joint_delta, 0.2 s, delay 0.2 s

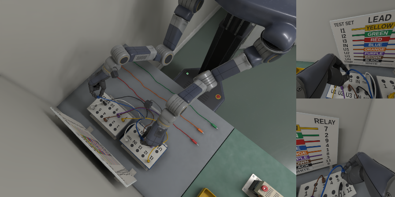R joints -5 54 16 76 -13 -71 35, 718 -253 210, 46 29 -84, 74 -65 18, 0, tips 16 38 124, 16 58 125, 7 45 62, -10 43 56, -22 41 51. L joints -27 61 23 67 -26 -70 39, 722 53 211, 34 -36 -87, -86 -49 -14, 0, tips 13 -37 124, 16 -57 126, 6 -45 63, -10 -43 56, -22 -41 51. Torso joints 614. Base. Camera 765 182 1082, -22 -26 -94, -68 73 -5

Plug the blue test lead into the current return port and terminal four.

R517561549366570551538500t504532484i506468482m500500500r500500500l501499501 L539537556393593588522500t509466483i507532483m500500500r500500500l501500501 B500500500
